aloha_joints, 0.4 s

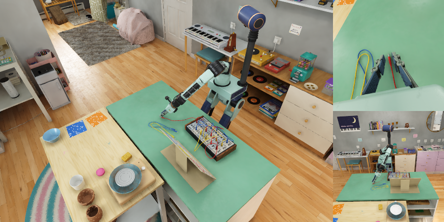R joints -34 56 -41 105 -17 14 89, 595 -133 49, 30 -55 -78, -88 -48 0, 26. Torso joints 345. Base. Camera 1296 1012 1342, -40 -61 -68, -81 59 -6
[-0.585, 0.984, -0.710, 1.832, -0.291, 0.244, 1.553, 0.19, 0.345, 0.000, 0.000, 0.000]

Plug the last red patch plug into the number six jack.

[-0.784, 1.211, -0.869, 1.844, -0.234, 0.178, 1.724, 0.19, 0.345, 0.000, 0.000, 0.000]
